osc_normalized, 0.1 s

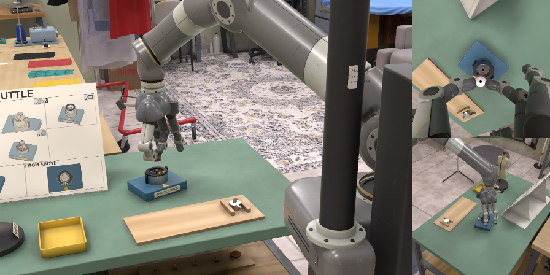R 628 377 102, -2 0 -100, 88 -47 -2, 17, tips 0 -22 158, 30 95 176, 0 18 160, -30 95 176. Camera -808 477 678, 93 -15 -35, -17 -99 -2

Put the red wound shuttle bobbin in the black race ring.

[0.008, 0.004, -0.021, 0.000, 0.000, 0.000, 0.97, 0.000, 0.000, 0.000, 0.000, 0.000, 0.000, 0.000, 0.000, 0.000, 0.000, 0.000, 0.000]
